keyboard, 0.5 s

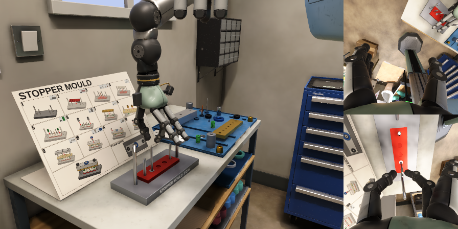R -53 285 678, 5 100 -3, 82 -6 -58, 16, tips 0 -18 145, 23 98 133, 0 16 147, -23 103 129. L 44 -27 396, 0 100 0, 15 0 99, 126, tips 0 76 145, 23 -74 147, 0 -74 147, -23 -74 147. Base. Camera 418, 0 31 95, 100 -1 0

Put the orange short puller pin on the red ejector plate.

R> d15 r7 w105 j1 x1 L> w1
